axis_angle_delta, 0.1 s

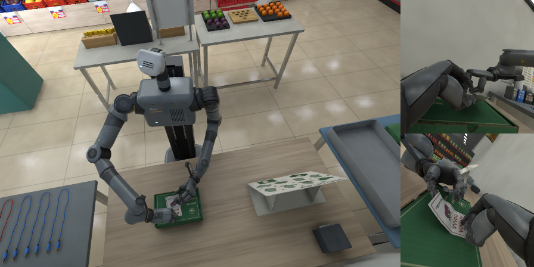R 578 -2 872, -3 36 -93, 7 93 35, 0, tips 24 44 81, 23 47 124, 6 44 75, -13 40 67. L 499 15 904, 51 -83 -24, -76 -31 -57, 27, tips 18 -23 123, 25 -66 125, 6 -66 125, -13 -40 66. Base. Camera 793 172 1975, -55 -1 -83, 4 100 -4

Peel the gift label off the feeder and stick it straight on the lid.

right position: 0.0 -0.1 -1.2; rotation: -0.91 0.41 -0.07 0.7; thumb: 0.1 0.0 0.0; index: 0.0 0.0 0.0; middle: 0.0 0.0 0.0; ring: 0.0 0.0 0.0
left position: 0.1 0.1 0.1; rotation: 0.02 0.94 0.34 0.2; gripper: 3.3; thumb: 0.1 0.4 0.0; index: 0.0 -0.2 0.0; middle: 0.0 -0.3 0.0; ring: 0.0 0.0 0.0
base: 0.0 0.0 0.0
